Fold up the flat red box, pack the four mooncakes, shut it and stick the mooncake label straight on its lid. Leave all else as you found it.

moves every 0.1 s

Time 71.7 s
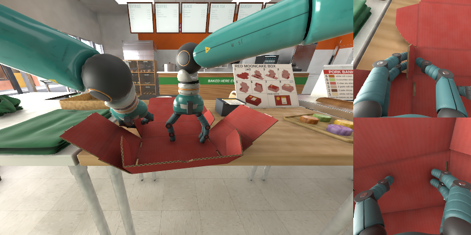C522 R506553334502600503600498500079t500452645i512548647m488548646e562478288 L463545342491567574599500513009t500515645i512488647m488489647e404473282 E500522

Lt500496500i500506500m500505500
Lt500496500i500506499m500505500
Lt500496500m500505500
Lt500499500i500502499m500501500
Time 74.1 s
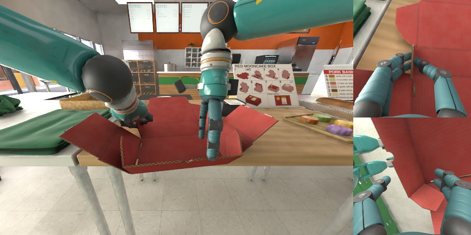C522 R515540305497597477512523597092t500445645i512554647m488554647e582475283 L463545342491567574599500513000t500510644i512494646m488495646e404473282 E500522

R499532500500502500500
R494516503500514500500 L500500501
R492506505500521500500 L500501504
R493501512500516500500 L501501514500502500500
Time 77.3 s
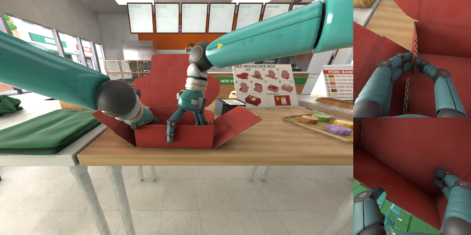C522 R503550331482598490582521554087t500449646i512551647m488556646e567482287 L467551353500561580600500500000t500510645i512494646m488494646e405481282 E500522

Rt500525498i500480500m500479501
Rt500517499i500492500m500486501
Rt500506501i500504501m500500501
R503505505499503501500t500499501i500510501m500507501
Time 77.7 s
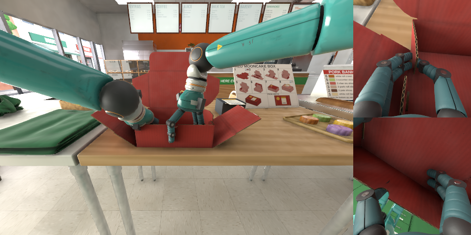C522 R502550331481597488582523553067t500455646i512539647m488541647e567482287 L467551353498561579600500502000t500510645i512494646m488494646e406482283 E500522

Rt500497501i500511500m500510501
Rt500496500i500512500m500511500
Rt500496500i500513500m500513500
R503505504t500496500i500513500 L498508500499500500500
Rt500496500m500513500 L498509500
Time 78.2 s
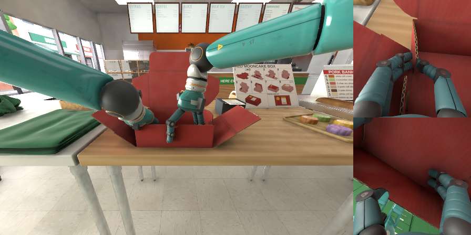C522 R502550331480597488582523552075t500450646i512542647m488542647e567482287 L467552353498562578600500503000t500510645i512494646m488494646e407481283 E500522

Ri500512500m500513500 L499509500499499499500
L499510500498499499500
Rt500498500i500511500 L499510501498499500500
L499509501499499500500
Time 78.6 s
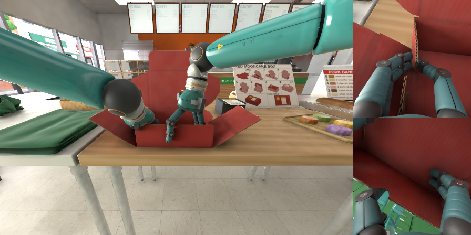C522 R502550331480597489582523552081t500447646i512545647m488545647e567482287 L467552352496564577600500505000t500510645i512495646m488494646e407482283 E500522

Rt500499499
Ri500510499
hold
Rm500510500
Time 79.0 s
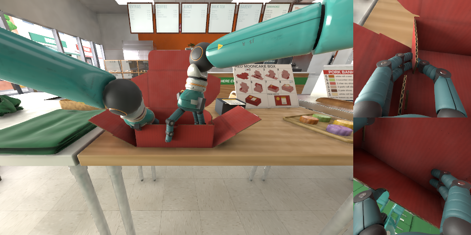C522 R502550331480597489582523552084t500446645i512547647m488546647e567482287 L467553352496564576600499505000t500510645i512495646m488494646e408482283 E500522

R501502503499500500500t500499500
R499494503500499499500t500497500i500509500m500512500
R498477503500498499500t500495500i500509500m500511499
R498456502500498500500t500495500m500506499
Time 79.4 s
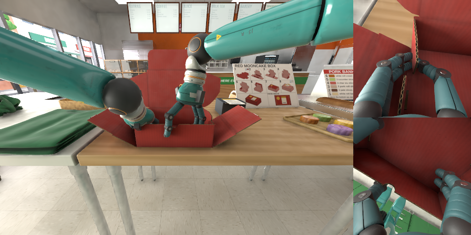C522 R502543331482598489582521554098t500442645i512557647m488557647e566479287 L467552352496565576600499505000t500510644i512495646m488495646e407481283 E500522

R500444500500498500500t500496500
R501443499499498500500m500502500e502466500 Li500506498
R501456500499498500500t500499500 Le502501501
R500480501
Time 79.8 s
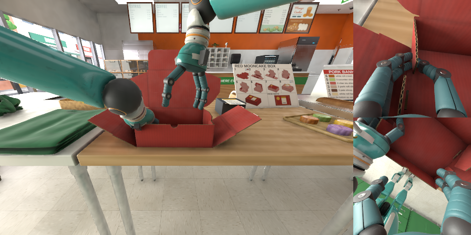C522 R502522331483598489580521556103t500439645i512559647m488560647e568466287 L467552352496565576600499505000t500510644i512494646m488495646e408481283 E500522

hold
hold
hold
hold
R520498510505510504500t500509500i500492500m500492500
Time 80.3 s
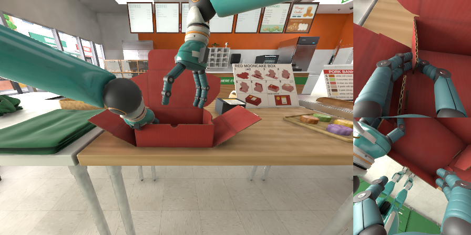C522 R502521331482598489581521555103t500439645i512559647m488560647e567466287 L467552352496565576600499505000t500510644i512494646m488495646e408480283 E500522

R541495520511521508500t500513500i500489500m500488500
R552493524514525509500i500489500m500488500
R550494523514525509500t500507500i500489500m500488500
R547494523513525509500t500504500i500488500m500488500
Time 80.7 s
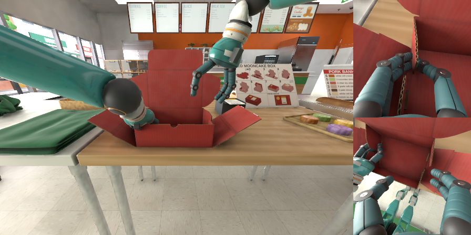C522 R524518342470594519593524527076t500452646i512545647m488545647e591465280 L467552352496565576600499505000t500510644i512494646m488495646e408481283 E500522

R547494524513526509500t500504500i500488500m500488500
R547494523513525509500t500506500i500488500m500488500
R544495521513523509500t500508500i500488500m500488500
R526497514508514505500t500509500i500488500m500488500
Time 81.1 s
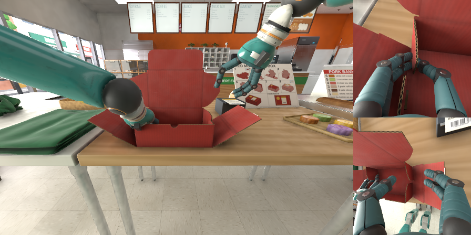C522 R543515352470583547594534499055t500459646i512531647m488531647e608465268 L467552352496565576600500505000t500510644i512494646m488494646e408481283 E500522

R509499506502505502500t500512500i500495500m500495500
Rt500512500i500495500m500495500
Rt500505500i500499500m500499500
Rt500502499i500494499m500494499
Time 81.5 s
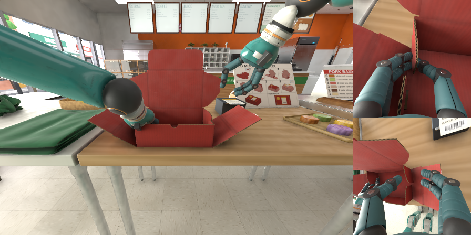C522 R544515352470583547594535498039t500470646i512526647m488526647e609465267 L467552352496565576600500505000t500510644i512494646m488495646e408481283 E500522

Rt500504500i500499500m500499500
R499501501t500503500i500498500m500499500
R499502502t500506499i500497499m500497499
Rt500501500i500499500m500499500
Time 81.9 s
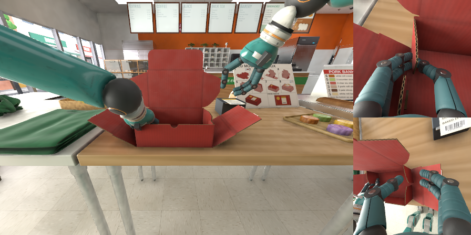C522 R543515352470583547594535498032t500474645i512523646m488523646e609465267 L467552352496565576600499505000t500510644i512494646m488495646e408481283 E500522

Rt500502500i500501500m500501500
Li500506498m500505498
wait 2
Re500510500
R499500501e501518500
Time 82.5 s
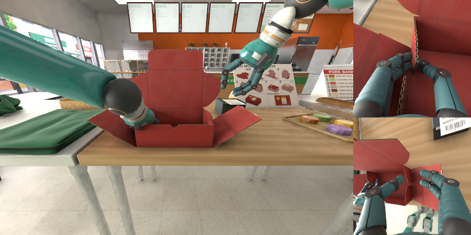C522 R543515352470583547594535498032t500475645i512524646m488524646e609467267 L467553352496565576600500505000t500510644i512494646m488495646e408481283 E500522

Re500520501
Re500521501
Re499520500
hold
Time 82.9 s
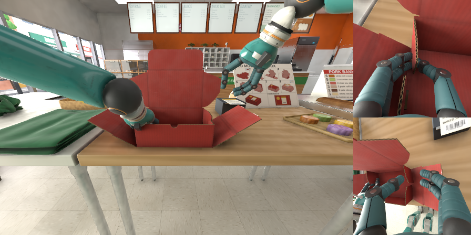C522 R543515352470583547594535498032t500475645i512524646m488524646e609476268 L467553352496565576600500505000t500510644i512494646m488495646e408481283 E500522

hold
hold
hold
R503502500500500501500
R521507498501500510500
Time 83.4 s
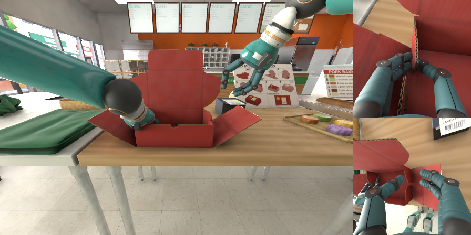C522 R544515352468582548593537498032t500475645i512524646m488524646e609476267 L467553352496565576600499505000t500510644i512494646m488495646e408481283 E500522

R540512497501501519500
R548519497500501522500
R545524498501501520500
R539530499501501516500
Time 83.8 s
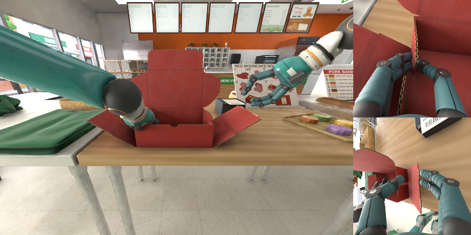C522 R563524350446568549578563498032t500475645i512524646m488524646e621485253 L467553352496565576600499505000t500510644i512494646m488495646e408481283 E500522

R533535500501500512500
R526538501500500510500
R518536501500500509500
R501526501500500506500
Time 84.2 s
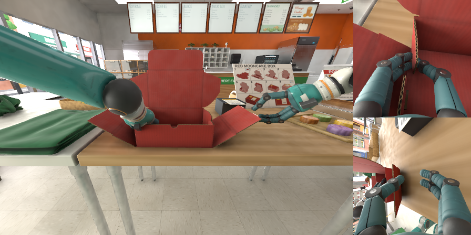C522 R573539350436559549567574498032t500475645i512524646m488524646e621497248 L467553352496565576600500505000t500510644i512494646m488495646e408481283 E500522

R486516501500500503500
R479510501500500502500
R480510500
R488506501500500501500
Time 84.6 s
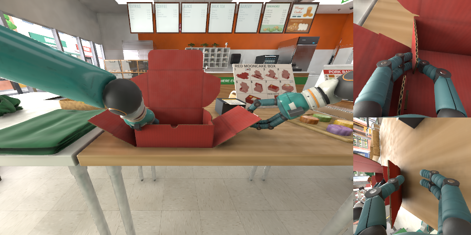C522 R565543350434557549565576498032t500475645i512524646m488524646e619501249 L467553352496565576600500505000t500510644i512494646m488495646e408481283 E500522

hold
R499501501
hold
R498499500t500495500i500505500m500504500
R490489501500500503500t500487500i500513500m500513500
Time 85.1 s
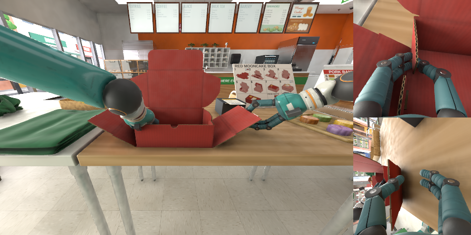C522 R564543350434557549564577498034t500474645i512525646m488525646e619502249 L467553352496565576600500505000t500510644i512494646m488495646e408481283 E500522

R480479502500500506500t500480500i500519500m500519500
R472477502500500506500t500484500i500516500
R469479501500500505500
R466482501
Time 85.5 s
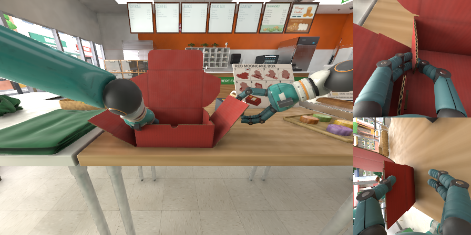C522 R553534351429551549558581498069t500456645i512543647m488542646e618500251 L467553352496565576600500505000t500510644i512494646m488495646e408481283 E500522

R463486501
R462490502
R463495502
R466500501
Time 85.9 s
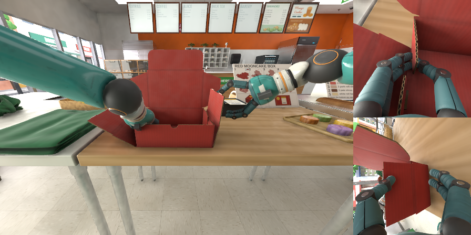C522 R537529351429551549558582498072t500455645i512544647m488544646e615498257 L467553352496565576600500505000t500510644i512494646m488495646e408481283 E500522

R471505501t500499500
R475511501500500497500t500498500
R476516501500499492500
R481522501499499487500
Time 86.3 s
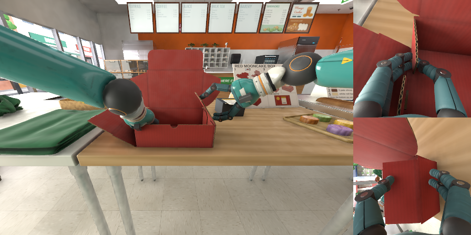C522 R526533351432554549562579499074t500453645i512544647m488544646e610497262 L467553352496565576600500505000t500510644i512494646m488495646e408481283 E500522

R486524501499500485500t500501500
R494516501500500489500
Rt500504500
Rt500504501
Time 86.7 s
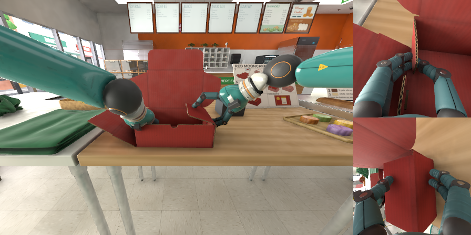C522 R523539352440564549572569499076t500451645i512544647m488544646e606495266 L467553352496565576600500505000t500510644i512494646m488495646e408481283 E500522

Rt500505501
R500502500499500498500t500507500i500496500m500496500
R498502500499500488500t500513500i500495500m500495500
R496502500499500478500i500495500m500495500
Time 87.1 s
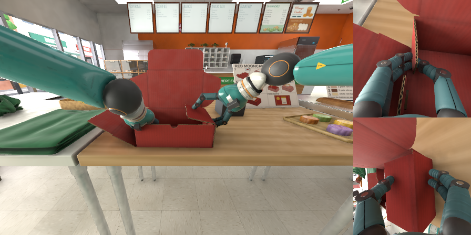C522 R522539351445568549577564498070t500455646i512542647m488541646e605493268 L467553352496565576600500505000t500510644i512494646m488495646e408481283 E500522

R496501501500500473500t500499500i500495500m500495500
R496503500501500472500i500495500m500495500
R496505500503501472500t500501499i500499500m500499500
R495508499506502473500t500507500i500498500m500499500
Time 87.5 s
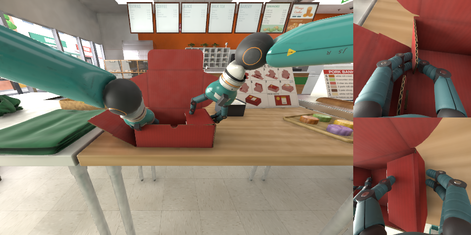C522 R522540352476583551596528498064t500455645i512537647m488536646e595486277 L467553352496565576600500505000t500510644i512494646m488495646e408481283 E500522

R495509499508501474500t500510500i500498500m500498500
R496510500509500474500t500507500
R497511500510500474500t500506500i500496500m500495500
R497510500510500476500t500505499i500495499m500495499
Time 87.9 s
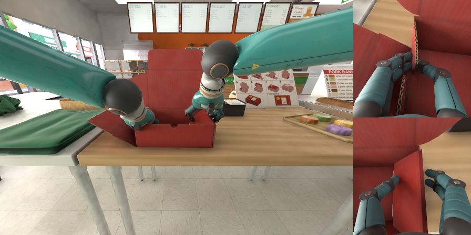C522 R521543351509577563600490498053t500465645i512535647m488535646e582484283 L467553352496565576600500505000t500510644i512494646m488495646e408481283 E500522

R498507500506500485500t500500501i500499500m500500501
R500503501502500494500t500498500i500501500m500502500
Rt500497501
Rm500501500
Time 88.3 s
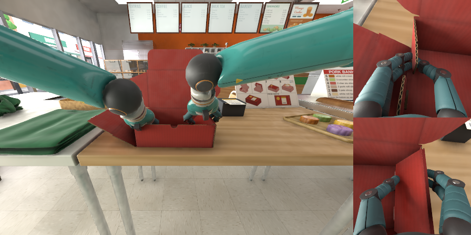C522 R521544351519572567597477497052t500465645i512534646m488534646e577485284 L467553352496565576600500505000t500510644i512494646m488495646e408481283 E500522

R500502501499500501500i500496500m500496500
R502504501498500503500i500495500m500495500
R506506500498500506500m500495500
R507507500498500507500t500501500i500495500m500495500
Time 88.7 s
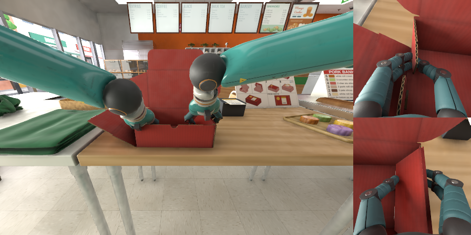C522 R522546351516574566598482497050t500463646i512530647m488530647e579485283 L467553352496565576600500505000t500510644i512494646m488495646e408481283 E500522

R507507501498500508500i500495500m500495500
R506507501497500508500i500495500m500495500
R507507500497501507500i500495500m500495500
R506507500498501507500i500495500m500495500
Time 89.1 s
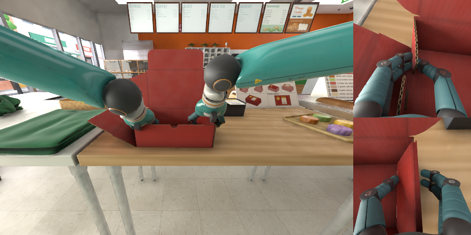C522 R524548351507577563600493497044t500463646i512525646m488525646e585487281 L467553352496565576600500505000t500510644i512494646m488495646e408481283 E500522

R506507501498500507500i500495500m500495500
R504504501i500495500m500495500
R502502501500500501500i500495500m500495500
R501501501i500495500m500495500
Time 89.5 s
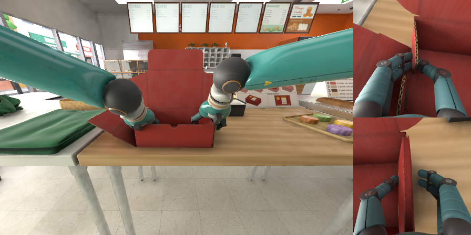C522 R526550351502578562600499497039t500463646i512519646m488519647e589488279 L467553352496565576600500505000t500510644i512494646m488495646e408481283 E500522

Ri500495500m500495500
Ri500495500m500495500
R500500501i500495500m500495500
Ri500495500m500495500
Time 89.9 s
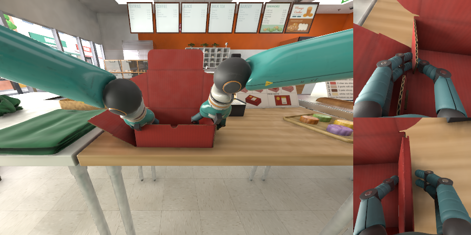C522 R526550351502578562600499497033t500463646i512513647m488514647e589488279 L467553352496565576600500505000t500510644i512494646m488495646e408481283 E500522

Ri500495500m500495500
R501500501i500495500m500495500
R501500501501500500500i500495500m500495500 Lm500506497
R500500501502500500500i500495500m500495500
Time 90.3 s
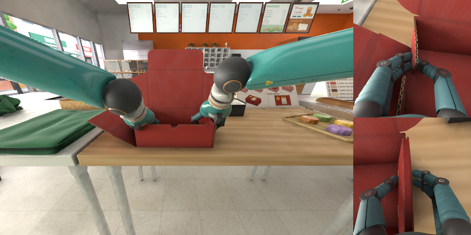C522 R526549351502578563600499497028t500463646i512508647m488508647e589488279 L467553352496565576600500505000t500510644i512494646m488495646e408481283 E500522

R500500500503500500500t500504499i500498499m500498499
R500500500503500500500t500512498i500494497m500494497
R500500501502500500500t500520495i500489494m500489494
R500499501502500500500t500523494i500486493m500487493
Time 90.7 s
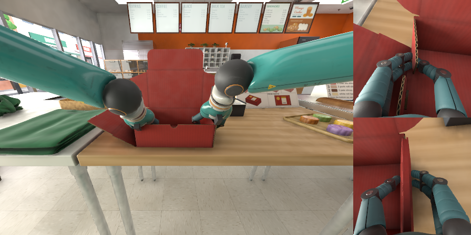C522 R526549351502576566600499497016t500471645i512504645m488504645e590489279 L467553352496565576600500505000t500510644i512494646m488495646e408481283 E500522

R499499500502500500500t500516495i500487493m500487493
Rt500514495i500484492m500484492
Rt500512496
Rt500514496i500484493m500483493
Rt500515495i500484492
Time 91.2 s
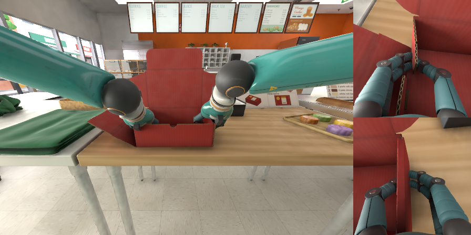C522 R527549351503574567600499497004t500478643i512499644m488500644e590489278 L467553352497565576600499505000t500510644i512494646m488495646e407481283 E500522

Ri500484492
R496500500m500484491
hold
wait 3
R497501500503499499500
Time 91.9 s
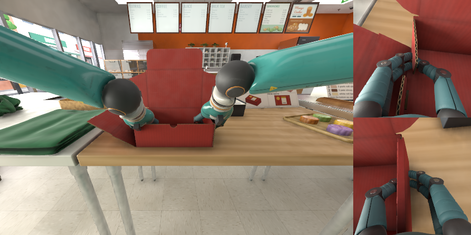C522 R527549351503574567600499496004t500478644i512499645m488499645e590489278 L467553352497565576600499505000t500510644i512494646m488495646e407481283 E500522

R498503500506499496500
R499504500507499495500
R500504501506499495500
R500505501504499497500
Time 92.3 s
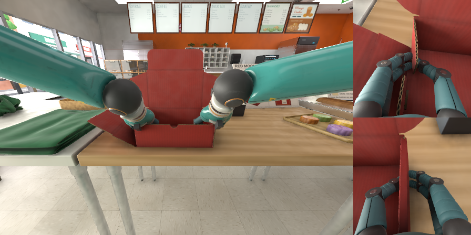C522 R527549352507568573600493497004t500478644i512499645m488498644e589491278 L467553352496565576600500505000t500510644i512494646m488495646e408481283 E500522

R500507501
R500510501i500483490m500486493
R500512501
Rt500518493i500485491m500487493
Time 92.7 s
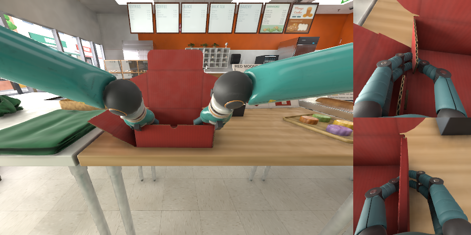C522 R527550352506568573600493498003t500478644i512499645m488498644e589491279 L467553352496565576600500505000t500510645i512494646m488495646e408481283 E500522

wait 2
R500512501t500512496i500489494m500491495
R500513501t500508498i500492496m500493497
Rt500505499i500494497m500495498
R500514501t500503499i500495498m500497499
Rt500502499i500497498m500498499
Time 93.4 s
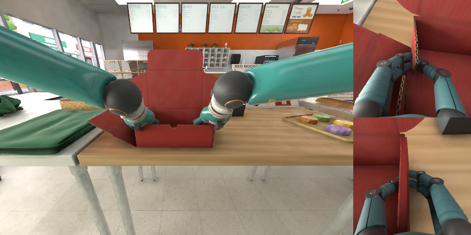C522 R527550352506568573600493498005t500477644i512499645m488499645e589491279 L467553353496565576600500505000t500510645i512494646m488495646e408481283 E500522

R500514501t500501500i500497499
Rt500501500i500498499m500499500
R500513501503501498500t500500501
Ri500498499m500499500
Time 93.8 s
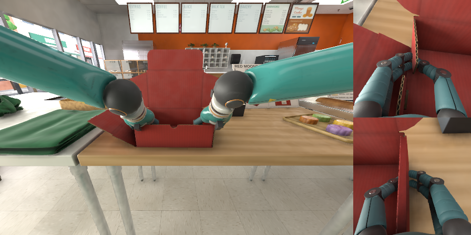C522 R527550352505569572600494499007t500475645i512500645m488499645e589491279 L467553352496565576600500505000t500510645i512494646m488495646e408481283 E500522

Rt500502500i500497499m500498500
Rt500502500 L499505501t500495498i500504498m500504498
R500511501t500501500i500499500m500499500 L498500500501502500500t500498499i500502499m500501499
R500509501t500499500i500501500m500501500 L496494498502504500500t500501500i500499500m500499500
R499507501t500498500i500502500m500502500 L495489498503505500500t500502500i500498500m500498500
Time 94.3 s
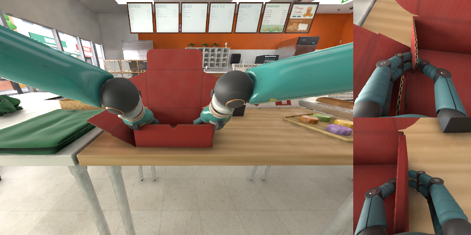C522 R527550352505569572600494499008t500474645i512499646m488499646e590491278 L466552351498565576600500503001t500511645i512493647m488494646e406480283 E500522

R500506501 L496483498502505500500t500503500i500497500m500497500
L497473496497504500500t500504500i500496500m500496500
R500506500 L496464494493502500500t500506500i500491500m500491500
Rt500502499 L493458494489501499500t500504500
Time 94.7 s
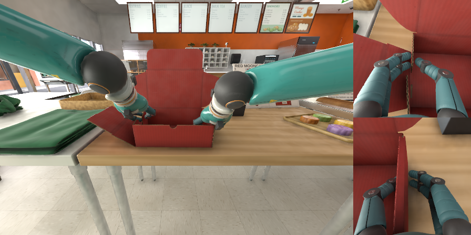C522 R527550352506568573600493499012t500472645i512501646m488501646e589491278 L465540349502567574600500498009t500516645i512489647m488489646e401471280 E500522

L489458495486501496500e486459489
L481463501484502489500m500497501
Rt500503499 L472471507484503483500
L467474511484503480500t500500501
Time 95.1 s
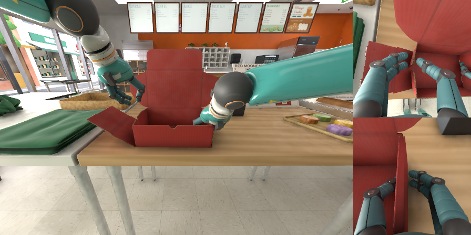C522 R527550352506568573600493499012t500472645i512501646m488501646e589491278 L457524349514580558599485496017t500518645i512483647m488483647e391457273 E500522

L469475511485503480500
L482485507491502487500
hold
hold
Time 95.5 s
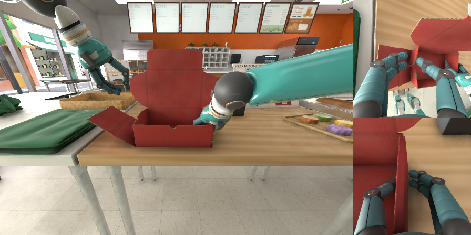C522 R527550352506568573600493499011t500473645i512501646m488501646e590491278 L449516352531583546594466497018t500518646i512483647m488483647e384456268 E500522

Rt500503500
L500502500
hold
Rt500503499
L500502500
hold
L499502500
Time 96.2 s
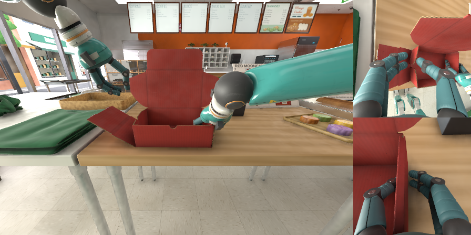C522 R527550352506568573600493499010t500474645i512501646m488501646e589491278 L449517352531583546594466497018t500518646i512483647m488483647e384456268 E500522

hold
hold
hold
Le497512500
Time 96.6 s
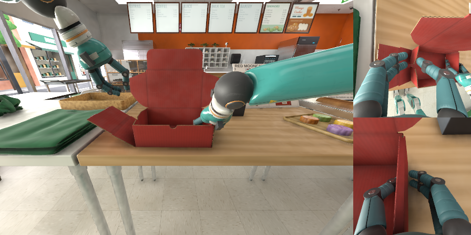C522 R527550352506568573600493499010t500474645i512501646m488501646e589491278 L449517351531583546594466497018t500518646i512483647m488483647e384456268 E500522

Le495521500
Le496522500
Le497521500
Le498522500
